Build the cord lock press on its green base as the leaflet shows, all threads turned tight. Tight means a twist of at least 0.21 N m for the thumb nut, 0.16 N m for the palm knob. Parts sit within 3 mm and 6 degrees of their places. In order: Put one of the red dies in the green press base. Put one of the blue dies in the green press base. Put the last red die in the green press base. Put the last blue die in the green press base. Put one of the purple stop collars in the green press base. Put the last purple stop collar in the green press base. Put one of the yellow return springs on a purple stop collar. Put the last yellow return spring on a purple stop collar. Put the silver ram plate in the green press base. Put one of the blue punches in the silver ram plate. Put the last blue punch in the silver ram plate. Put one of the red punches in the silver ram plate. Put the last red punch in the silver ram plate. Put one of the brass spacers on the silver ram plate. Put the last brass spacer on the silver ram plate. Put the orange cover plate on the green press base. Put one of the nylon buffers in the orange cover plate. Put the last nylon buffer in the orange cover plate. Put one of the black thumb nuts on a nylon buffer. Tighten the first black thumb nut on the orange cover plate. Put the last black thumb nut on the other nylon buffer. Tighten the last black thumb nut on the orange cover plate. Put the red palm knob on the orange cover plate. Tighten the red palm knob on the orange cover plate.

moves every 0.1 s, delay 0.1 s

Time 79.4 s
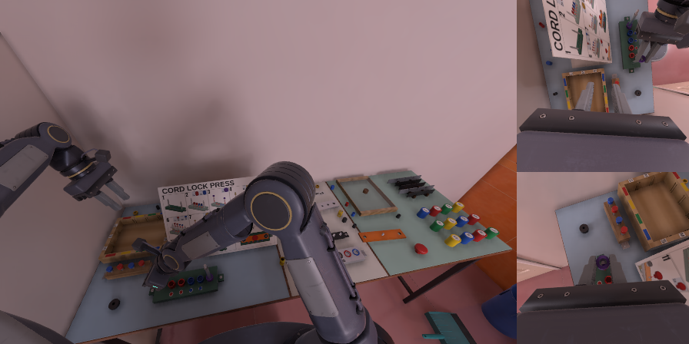C540 R418654312436576506508500600022e511554301 L398611347534594499497500400031e396558271

R501503500
R501504499
R501503499
R501503499
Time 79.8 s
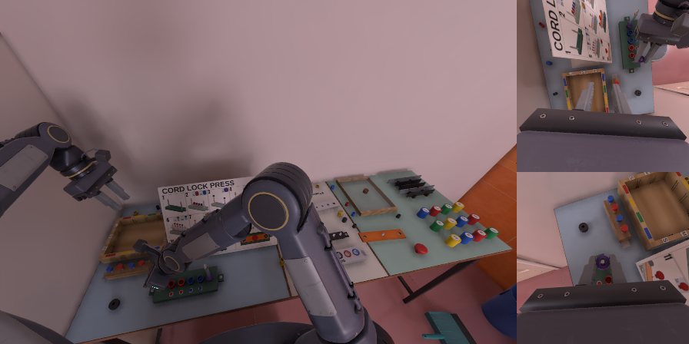C540 R418656312436576506508500600022e510555302 L398611347534594499497500400031e396558271

R501503500
R501503500
R501503499
R502504499
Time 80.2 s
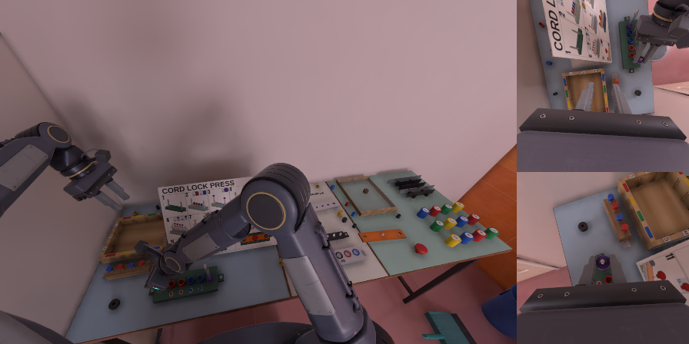C540 R418657312435576506508500600022e509555302 L398611347534594499497500400031e396558271

R501503499
R501503499
R501503499
R501503499
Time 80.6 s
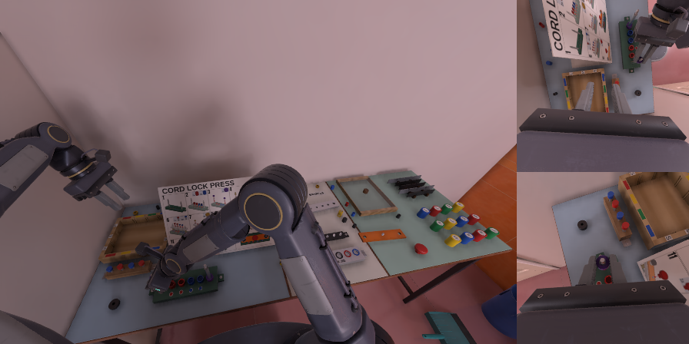C540 R418659312436576506508500600022e508556303 L398611347534594499497500400031e396558271

R501503499
R501503500
R501503500
R501503499
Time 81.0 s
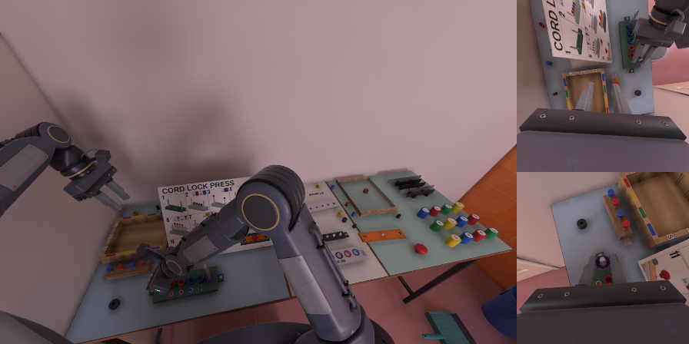C540 R418661312436576506508500600022e507557303 L398611347534594499497500400031e396558271

R501503499
R501503499
R501503499
R501503499
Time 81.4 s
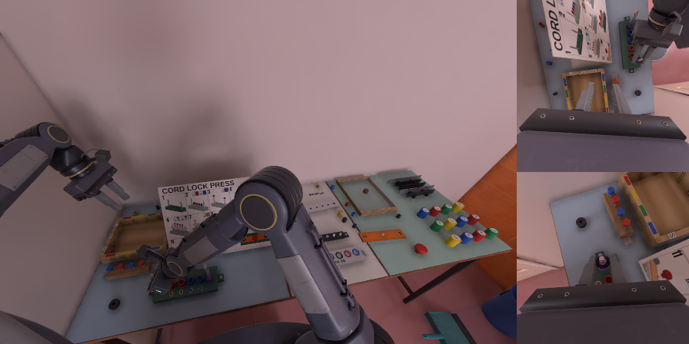C540 R418662312436576506508500600022e507558304 L398611347534594499497500400031e396558271

R501503499
R501503500
R501503500
R501503499
